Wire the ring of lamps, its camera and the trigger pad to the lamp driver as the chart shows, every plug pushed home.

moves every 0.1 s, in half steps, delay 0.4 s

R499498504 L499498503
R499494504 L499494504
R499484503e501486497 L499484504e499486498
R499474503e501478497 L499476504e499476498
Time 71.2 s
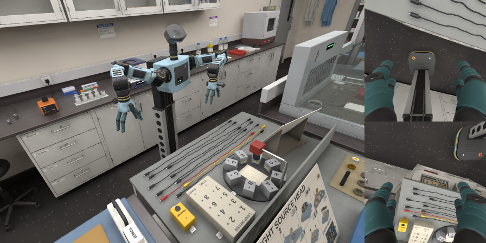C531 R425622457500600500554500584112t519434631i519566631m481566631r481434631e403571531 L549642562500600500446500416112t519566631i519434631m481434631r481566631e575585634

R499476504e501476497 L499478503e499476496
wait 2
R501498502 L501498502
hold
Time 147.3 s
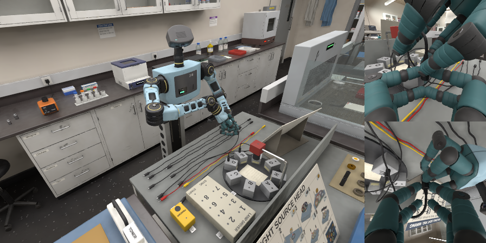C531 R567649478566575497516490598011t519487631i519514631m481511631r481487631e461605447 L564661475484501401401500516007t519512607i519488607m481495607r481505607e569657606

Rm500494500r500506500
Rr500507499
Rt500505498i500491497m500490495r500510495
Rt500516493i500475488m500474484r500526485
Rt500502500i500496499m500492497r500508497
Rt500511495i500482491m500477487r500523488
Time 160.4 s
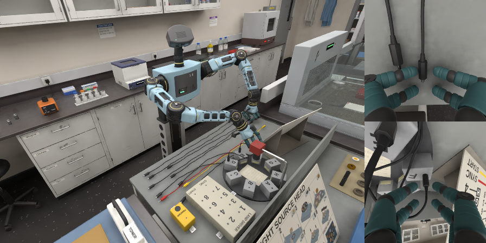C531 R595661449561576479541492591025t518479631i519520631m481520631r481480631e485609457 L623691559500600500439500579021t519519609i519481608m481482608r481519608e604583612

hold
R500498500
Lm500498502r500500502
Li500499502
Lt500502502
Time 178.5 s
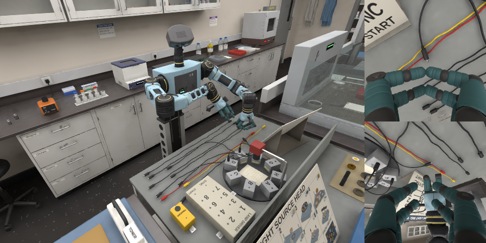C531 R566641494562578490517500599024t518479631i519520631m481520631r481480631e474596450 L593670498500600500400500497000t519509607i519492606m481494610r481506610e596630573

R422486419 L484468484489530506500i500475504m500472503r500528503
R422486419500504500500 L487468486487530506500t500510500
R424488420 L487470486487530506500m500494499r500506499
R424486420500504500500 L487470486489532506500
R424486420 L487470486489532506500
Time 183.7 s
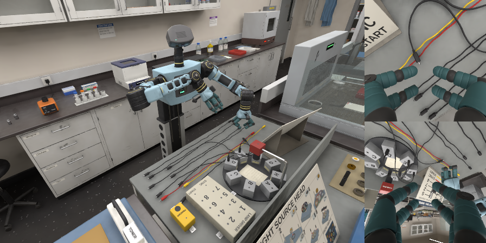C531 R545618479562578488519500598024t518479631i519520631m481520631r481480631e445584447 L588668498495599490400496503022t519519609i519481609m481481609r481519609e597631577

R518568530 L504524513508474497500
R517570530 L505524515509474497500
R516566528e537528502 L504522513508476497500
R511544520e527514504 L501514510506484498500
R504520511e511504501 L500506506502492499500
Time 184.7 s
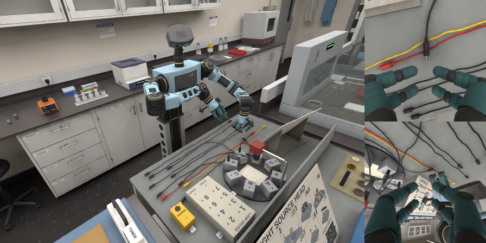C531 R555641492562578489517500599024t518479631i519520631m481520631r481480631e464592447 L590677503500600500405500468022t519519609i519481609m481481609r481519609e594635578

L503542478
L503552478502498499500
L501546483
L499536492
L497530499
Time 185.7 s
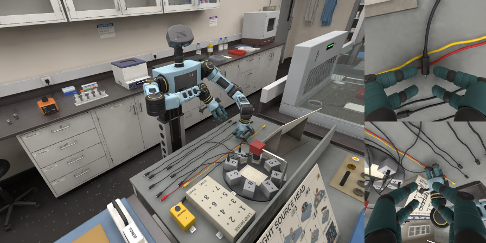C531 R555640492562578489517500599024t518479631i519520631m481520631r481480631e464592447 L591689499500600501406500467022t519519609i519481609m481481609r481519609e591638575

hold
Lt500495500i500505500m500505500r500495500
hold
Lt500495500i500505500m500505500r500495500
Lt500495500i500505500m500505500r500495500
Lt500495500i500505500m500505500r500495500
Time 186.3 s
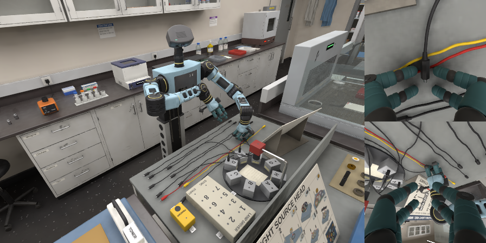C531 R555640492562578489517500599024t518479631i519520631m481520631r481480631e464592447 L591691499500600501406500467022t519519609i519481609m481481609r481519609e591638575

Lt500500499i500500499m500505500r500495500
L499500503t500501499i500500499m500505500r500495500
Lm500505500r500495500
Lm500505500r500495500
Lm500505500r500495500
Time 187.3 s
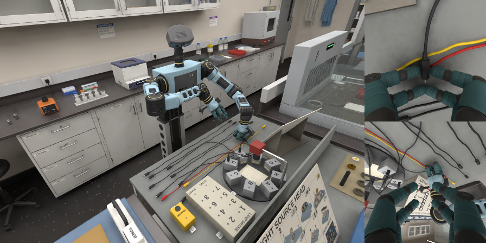C531 R555640492562578489517500599024t518479631i519520631m481520631r481480631e464592447 L591691499500600501406500467011t519514609i519486609m481494610r481506610e591638575

Lt500492494m500514488r500487488
Lt500493495
Lm500513489
hold
hold
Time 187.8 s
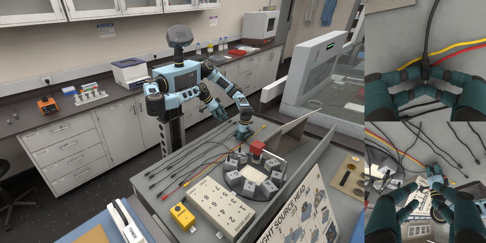C531 R555641492562578489517500599024t518479631i519520631m481520631r481480631e464592447 L591691499500600501406500467008t519512608i519488608m481494610r481505610e591638575

R540500512 L499488503
R576500519 L499476503
R570500521 L501462502498504501500
R538498512 L503452501500508500500
L501440502500516500500
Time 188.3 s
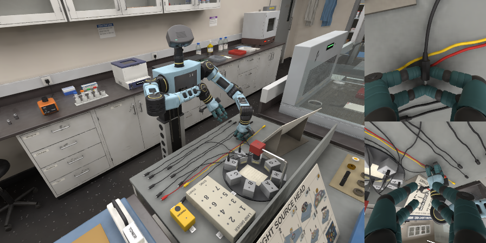C531 R555640492562578489517500599024t518479631i519520631m481520631r481480631e464592447 L591691499500600501406500467007t519512607i519488608m481495610r481505610e591638575

L498434501500522500500
L500434500500530500500
R496500501 L503442501501538502500
L507452502503542501500
L509464501500544500500
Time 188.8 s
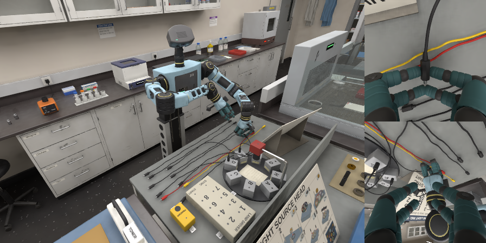C531 R566641495562578489517500599024t518479631i519520631m481520631r481480631e475592450 L592683499500600500404500472007t519512607i519488608m481495610r481505610e593635575

L507472502500544500500
L504476501500544500500
L502482499496540501500
L502486499490532501500
L499490498480522503500
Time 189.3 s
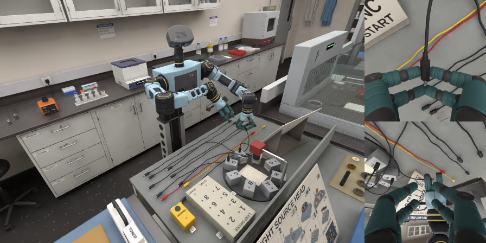C531 R566641495562578489517500599024t518479631i519520631m481520631r481480631e474592450 L593671499500600500400500500007t519512607i519488608m481495610r481505610e596630574

L496494499474514505500e510500543
L493498498467506509500
L490500497461502511500
L490502495458498512500
L488500496456496513500
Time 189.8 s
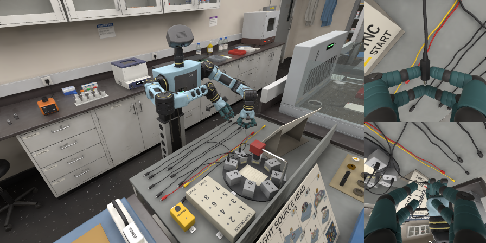C531 R566641495562578490517500599024t518479631i519520631m481520631r481480631e474592450 L594667498499600494404501528007t519512607i519488608m481495610r481505610e598628576

L488500496456496513500
L488498496456496513500
L488498496455496511500
L487496494455496511500
L487496494456496513500
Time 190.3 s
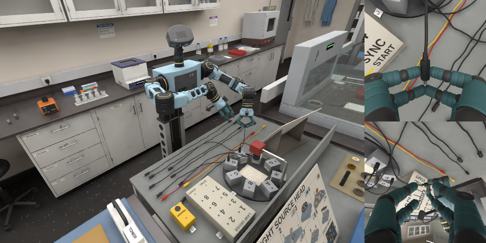C531 R566641495562578490517500599024t518479631i519520631m481520631r481480631e474592450 L592667496491592462404503529007t519512607i519488608m481495610r481505610e598631594

L487496494456496513500
L485496492456496513500
L482494491456494513500
L480494490456496513500
L478492491455496511500
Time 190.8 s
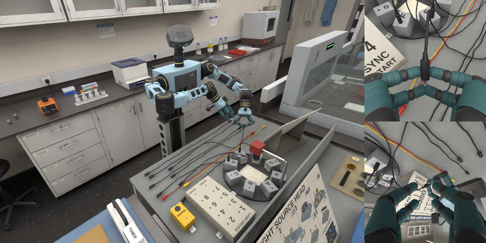C531 R566641495562578490517500599024t518479631i519520631m481520631r481480631e474592450 L590666494486575435403504526007t519512607i519488608m481495610r481505610e595633606

L476492491455496511500
L474492492455496511500
L475492489456496513500
L475492489458496512500
L473490488458494512500
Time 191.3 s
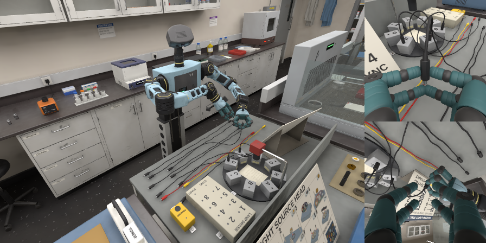C531 R566641495562578490517500599024t518479631i519520631m481520631r481480631e474592450 L586664491482547414402503522007t519512607i519488608m481495610r481505610e590636615

L471492491457494510500
L479494494468496506500
hold
hold
hold
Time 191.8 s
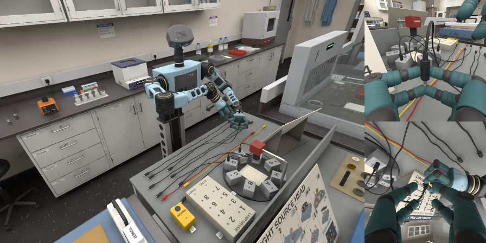C531 R566641495562578490517500599024t518479631i519520631m481520631r481480631e474592450 L580661488482511402402500518007t519512607i519488608m481495610r481505610e572651617

hold
hold
hold
R496498499 L496498499
R495498497 L494498500
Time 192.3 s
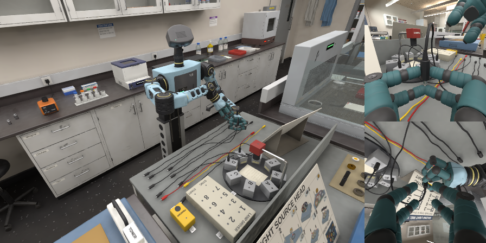C531 R566641495562578490517500599024t518479631i519520631m481520631r481480631e474592450 L579661488483500401401500517007t519512607i519488608m481495610r481505610e564655615

hold
L496498501
hold
hold
hold
R514508497506500498500
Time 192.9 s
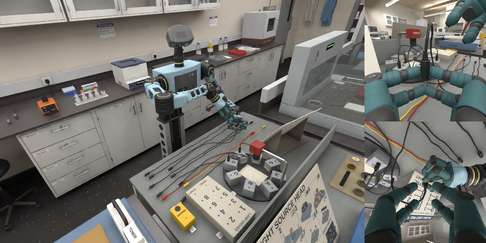C531 R566640494562578489517500599024t518479631i519520631m481520631r481480631e474592450 L578660488483500401401500517007t519512607i519488608m481495610r481505610e564655615

R532518494509500497500
R543524490512500498500
R543524490512498498500
R539520491509498497500
R533516493508500497500
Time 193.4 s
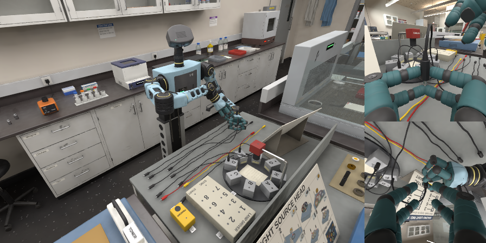C531 R567641494562578491517498599024t518479631i519520631m481520631r481480631e475594450 L578660488483500401401500517007t519512607i519488608m481495610r481505610e564655615

R528514495506500498500
R524512496
R523512499
R519510500499500498500
R512506498 L498498501
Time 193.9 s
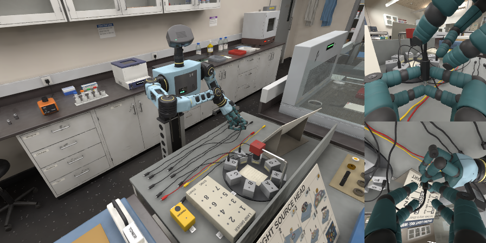C531 R576646492563578497516491598024t518479631i519520631m481520631r481480631e478597452 L578660488483500401401500517007t519512607i519488608m481495610r481505610e564655615

hold
hold
hold
hold
hold
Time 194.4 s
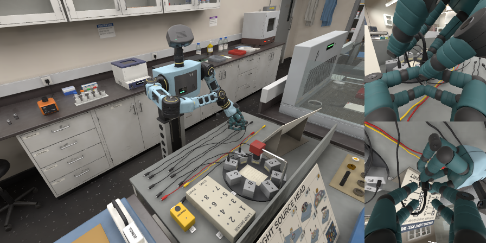C531 R581649492563577498516489598024t518479631i519520631m481520631r481480631e481599453 L578660488483500401401500517007t519512607i519488608m481495610r481505610e564655615

hold
Rt500505500i500494500m500494500r500505500
hold
Rt500505500i500494500m500494500r500505500
Rt500505500i500494500m500494500r500505500
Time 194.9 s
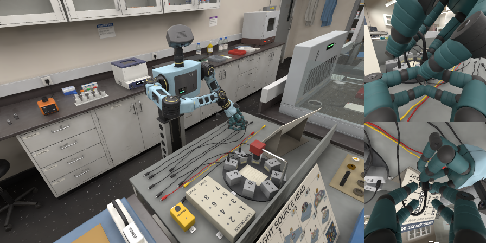C531 R582649492564577498516489598024t518479631i519520631m481520631r481480631e481599453 L578660488483500401401500517007t519512607i519488608m481495610r481505610e564655615

Rt500505500i500494500m500494500r500505500
Rt500505500i500499500m500494500r500505500
Rt501500500i500500499m500494500r500505500
Rt500499500m500494500r500505500
Rm500494500r500505500
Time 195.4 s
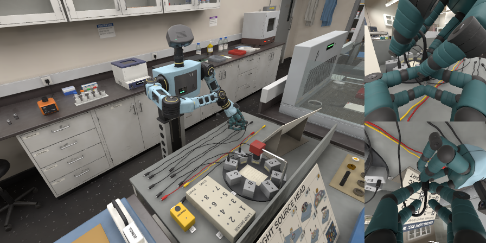C531 R582649491564577498516489598012t518486631i519514632m481513631r481485631e481599453 L578660488483500401401500517007t519512607i519488608m481495610r481505610e564655615

Rm500494499r500505500
Rm500495499r500506499
Rr500507499
Rr500508499
Rt500506498i500493498m500491496r500509496
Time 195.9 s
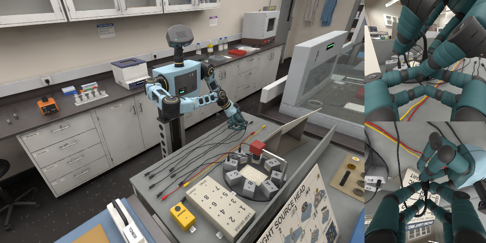C531 R582649491564577498516489598012t518486632i519515632m481505632r481491632e481599453 L578660488483500401401500517007t519512607i519488608m481495610r481505610e564655615

Rt500516493i500477489m500475485r500524486
Rt500525486i500464477m500462471r500536472
Rt500527483i500461472m500459465r500539467
hold
Rt500521488i500467479m500464473r500533475
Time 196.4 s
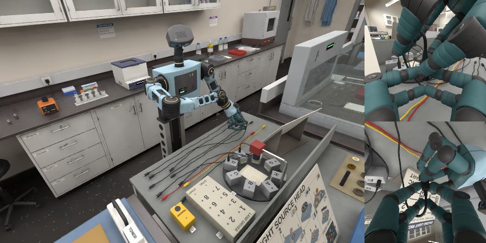C531 R582649492564577498516489598011t518487631i519514631m481506633r481493633e481599453 L578660488483500401401500517007t519512607i519488608m481495610r481505610e564655615

Rt500515493i500474487m500472482r500526484
Rt500511495i500480491m500477487r500520488
hold
hold
Lt500496498i500507495m500508494r500492494
Lt500499500i500501500m500501500r500499500
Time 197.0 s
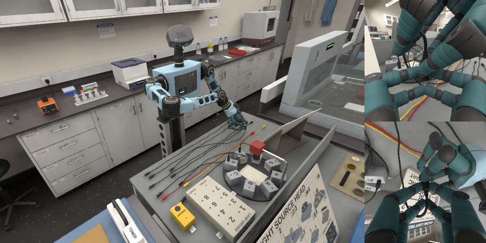C531 R582649491564577498516489598007t518489630i519513631m481504632r481494632e481600453 L578660488483500401401500517007t519512607i519488608m481495610r481505610e564655615

Lt500502500i500498500m500498500r500502500
Lt500504500i500496500m500496500r500504500
Lt500508500i500492500m500488499r500512499
Lt500509501i500492500m500488499r500512499
Lt500505501i500497500m500491499
Lt500499501
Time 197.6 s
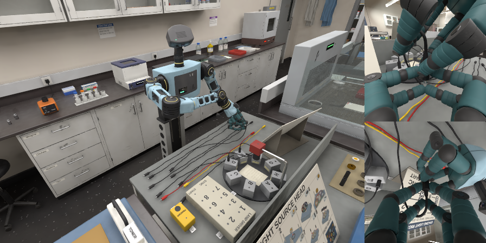C531 R582649491564577498516489598007t518489630i519513631m481504632r481494632e481599453 L578660488483500401401500517011t519513608i519487609m481493611r481507611e564655615

hold
hold
hold
hold
R498496501 L498502501
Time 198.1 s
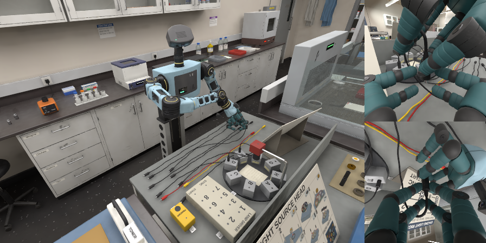C531 R582649491564577498516489598007t518489630i519513631m481504632r481494632e481599453 L578660488483500401401500517023t519520609i519480609m481481609r481519610e564655615

R498494501 L499506503
R498488501 L497510505
R496486501 L499514509
R496482501 L499514517
R496482501 L502510531
R498480501 L506504549
R498480501 L510500566
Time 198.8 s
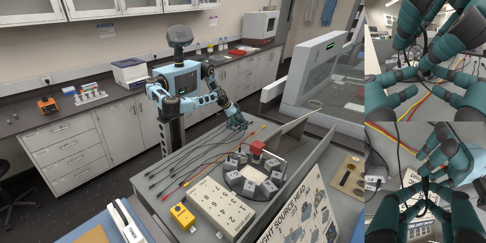C531 R582648491564577498516489598007t518489630i519513631m481504632r481494632e481599453 L578661488483500401401500517022t519519609i519481609m481481609r481519610e564656615

R504482488498506501500 L513496570505502496500
R517488456496518501500e512486504 L515492556518506490500
R531494428494530502500e522488509 L517490539528512484500
R536500412492536503500e526490514 L520490529533514480500e565450522
R537500409492538503500t500515493i500476487m500473483r500525484e532494519 L522490526535514480500e612400525
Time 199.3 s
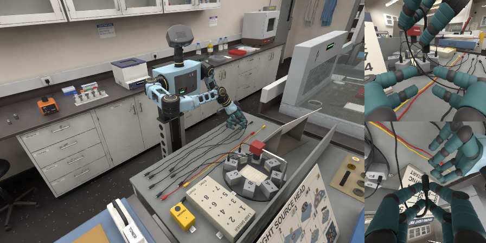C531 R582644491564577498516489598007t518489630i519513631m481504632r481494632e481597453 L579664496483500401401500517022t519519609i519481609m481481609r481519610e559655621

R535498410491540503500t500518491i500472484m500470479r500529481e537494521 L518490528537514479500e618380519
R535496410491540503500t500520490i500469481m500466476r500532478e541496526 L517488530537514477500e584408510
R537498409491538503500t501522488i500466478m500464472r500535474e544498531 L516488528537516477500e575394498
R529498425492532503500t501524486i500463474m500461468r500537470 L518486528537514479500
R514498455t500525485i500461473m500460466r500539468 L520486527537514479500
